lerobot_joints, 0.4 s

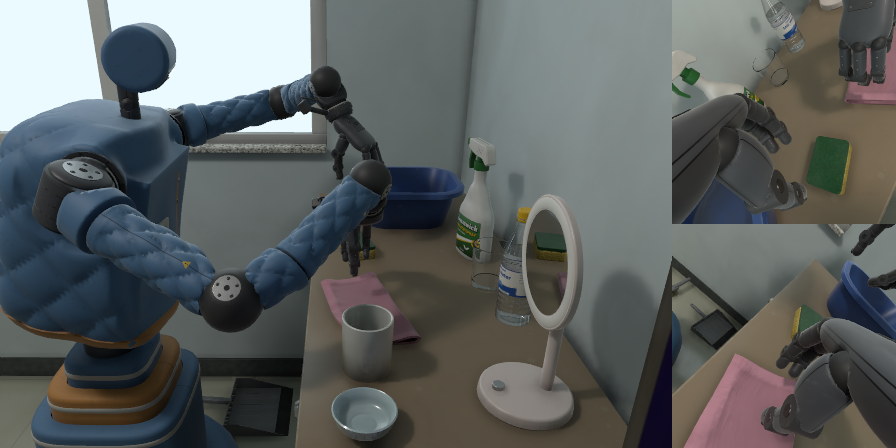R joints 77 29 -46 89 91 -93 -43, 563 -118 73, 0 -2 -100, -9 100 -2, 47, tips 17 15 123, 26 78 125, 6 79 125, -15 79 121. L joints 111 35 -77 103 81 -83 40, 567 103 178, -10 7 -99, -87 48 12, 47, tips 17 -15 124, 26 -78 124, 6 -79 124, -15 -78 121. Torso joints 210. Camera 530 -1066 536, 0 93 -38, 100 0 0
{"right_j1.pos": 77.1, "right_j2.pos": 29.0, "right_j3.pos": -46.2, "right_j4.pos": 89.4, "right_j5.pos": 90.5, "right_j6.pos": -92.7, "right_j7.pos": -42.6, "right_grip.pos": 49, "right_thumb_x.pos": 16.9, "right_thumb_y.pos": 14.9, "right_thumb_z.pos": 123.5, "right_index_x.pos": 26.4, "right_index_y.pos": 78.2, "right_index_z.pos": 124.9, "right_middle_x.pos": 5.6, "right_middle_y.pos": 78.6, "right_middle_z.pos": 124.6, "right_ring_x.pos": -15.4, "right_ring_y.pos": 78.7, "right_ring_z.pos": 120.8, "left_j1.pos": 111.0, "left_j2.pos": 35.3, "left_j3.pos": -76.7, "left_j4.pos": 103.4, "left_j5.pos": 81.3, "left_j6.pos": -83.2, "left_j7.pos": 39.5, "left_grip.pos": 49, "left_thumb_x.pos": 16.6, "left_thumb_y.pos": -15.3, "left_thumb_z.pos": 123.7, "left_index_x.pos": 26.4, "left_index_y.pos": -78.4, "left_index_z.pos": 124.5, "left_middle_x.pos": 5.6, "left_middle_y.pos": -78.9, "left_middle_z.pos": 124.3, "left_ring_x.pos": -15.4, "left_ring_y.pos": -78.4, "left_ring_z.pos": 120.8, "t1.pos": 210.4}

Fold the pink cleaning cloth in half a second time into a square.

{"right_j1.pos": 74.8, "right_j2.pos": 24.9, "right_j3.pos": -50.8, "right_j4.pos": 85.4, "right_j5.pos": 90.3, "right_j6.pos": -91.6, "right_j7.pos": -52.7, "right_grip.pos": 49, "right_thumb_x.pos": 17.0, "right_thumb_y.pos": 15.3, "right_thumb_z.pos": 123.5, "right_index_x.pos": 26.1, "right_index_y.pos": 78.4, "right_index_z.pos": 124.9, "right_middle_x.pos": 5.6, "right_middle_y.pos": 78.7, "right_middle_z.pos": 124.6, "right_ring_x.pos": -15.4, "right_ring_y.pos": 78.3, "right_ring_z.pos": 120.8, "left_j1.pos": 110.9, "left_j2.pos": 35.3, "left_j3.pos": -76.7, "left_j4.pos": 103.5, "left_j5.pos": 81.2, "left_j6.pos": -83.1, "left_j7.pos": 39.5, "left_grip.pos": 49, "left_thumb_x.pos": 16.7, "left_thumb_y.pos": -15.8, "left_thumb_z.pos": 123.7, "left_index_x.pos": 26.2, "left_index_y.pos": -78.0, "left_index_z.pos": 124.5, "left_middle_x.pos": 5.6, "left_middle_y.pos": -78.4, "left_middle_z.pos": 124.3, "left_ring_x.pos": -15.2, "left_ring_y.pos": -78.2, "left_ring_z.pos": 120.7, "t1.pos": 211.0}
